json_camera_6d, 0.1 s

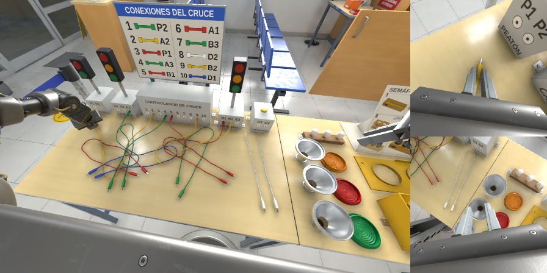R 432 3 406, -25 30 92, 81 -46 36, 26. L -592 -61 817, -34 19 92, 79 -48 39, 12. Base. Camera 616, 0 -62 -78
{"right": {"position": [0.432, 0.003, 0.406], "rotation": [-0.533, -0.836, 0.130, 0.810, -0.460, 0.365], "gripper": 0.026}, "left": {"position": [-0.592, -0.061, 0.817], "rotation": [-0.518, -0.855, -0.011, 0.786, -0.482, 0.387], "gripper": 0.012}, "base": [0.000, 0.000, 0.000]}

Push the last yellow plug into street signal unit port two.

{"right": {"position": [0.432, 0.003, 0.406], "rotation": [-0.533, -0.836, 0.130, 0.809, -0.460, 0.365], "gripper": 0.026}, "left": {"position": [-0.592, -0.061, 0.817], "rotation": [-0.519, -0.855, -0.011, 0.786, -0.482, 0.387], "gripper": 0.000}, "base": [0.000, 0.000, 0.000]}
